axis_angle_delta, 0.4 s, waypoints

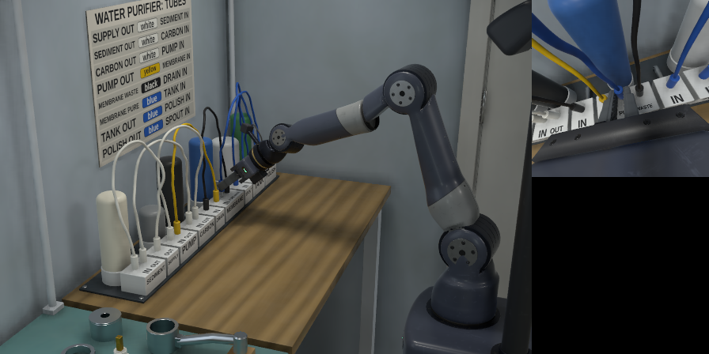R 687 -67 887, 77 -1 -63, -1 -100 1, 14. Base. Camera -53 1498 1526, 35 -87 -34, -93 -37 0

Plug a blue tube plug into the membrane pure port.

position: -0.1 0.0 -0.9; rotation: 0.47 0.88 0.00 0.5; gripper: 0.0
base: 0.0 0.0 0.0
